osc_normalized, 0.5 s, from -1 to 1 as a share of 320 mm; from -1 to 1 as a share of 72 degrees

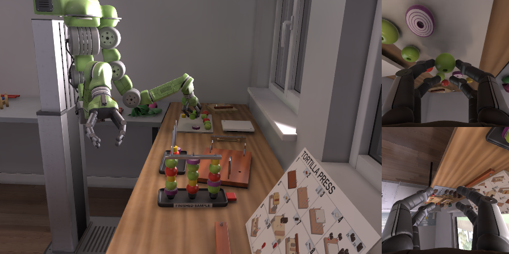R 273 -608 247, 26 -64 -72, 93 38 0, 44, tips 18 -30 147, 18 30 147, -18 30 146, -18 -30 147. L 527 375 83, 18 50 -84, -94 35 0, 36, tips 19 25 147, 18 -27 147, -18 -16 144, -18 16 145. Base. Camera 537 -1549 585, -1 96 -29, 100 2 2

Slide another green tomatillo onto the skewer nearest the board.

[0.000, 0.000, 0.000, 0.000, 0.000, 0.000, 0.30, 0.000, 0.000, 0.000, 0.000, 0.000, 0.000, 0.000, 0.000, 0.000, 0.000, 0.000, 0.000, -0.034, -0.332, 0.170, 0.000, 0.001, -0.255, 0.67, 0.000, 0.000, 0.000, 0.000, 0.000, 0.000, 0.000, 0.000, 0.000, 0.000, 0.000, 0.000, 0.000, 0.000, 0.000]
